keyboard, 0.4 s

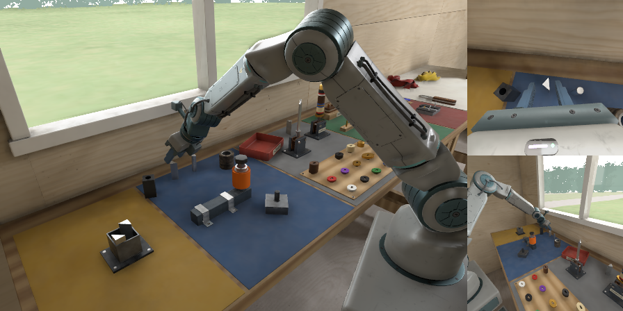R -191 441 847, -52 76 38, 59 0 80, 40. Base. Camera 1381, -1 46 89, 100 2 0

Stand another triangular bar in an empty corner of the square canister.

> a10 f19 w7
